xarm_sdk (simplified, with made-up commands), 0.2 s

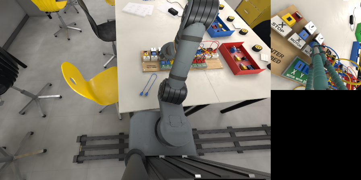R 669 -52 65, 68 2 -74, 73 11 67, 12. Base. Head 0 63. Camera 3 169 699, 45 0 -89, 0 -100 0
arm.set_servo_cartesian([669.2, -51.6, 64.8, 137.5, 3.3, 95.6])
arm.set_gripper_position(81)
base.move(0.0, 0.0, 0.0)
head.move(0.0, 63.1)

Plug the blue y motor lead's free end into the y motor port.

arm.set_servo_cartesian([668.0, -52.6, 64.7, 138.0, 3.3, 95.7])
arm.set_gripper_position(149)
